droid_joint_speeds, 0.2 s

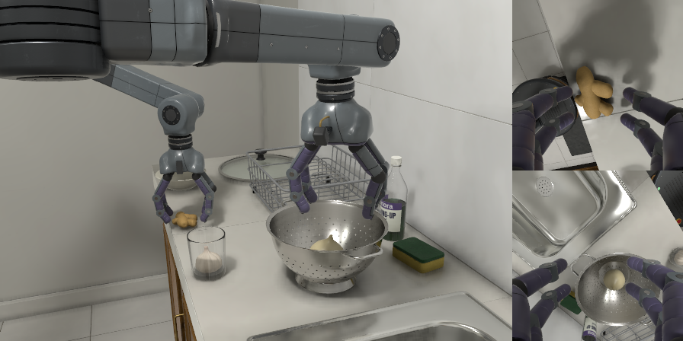R joints 93 33 -102 55 -82 80 61, 766 -212 218, 5 1 -100, -77 64 -3, 88, tips 22 -54 176, 22 53 176, -22 53 176, -22 -53 176. L joints 75 59 -99 92 -98 69 20, 563 259 37, -1 0 -100, 96 -27 0, 74, tips 23 46 176, 22 -47 176, -22 -46 176, -22 47 176. Torso joints 743. Camera 425 -915 535, 26 91 -32, 96 -28 -3

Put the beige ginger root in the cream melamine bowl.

[0.00, 0.00, 0.00, 0.01, 0.00, 0.00, 0.00, 0.42, 0.000, 0.000, 0.000, 0.000, 0.000, 0.000, 0.000, 0.000, 0.000, 0.000, 0.000, 0.000, -0.09, -0.08, -0.02, -0.11, -0.03, -0.10, -0.01, 0.67, 0.000, -0.040, 0.000, 0.000, 0.040, 0.000, 0.000, 0.040, 0.000, 0.000, -0.040, 0.000, 0.000]
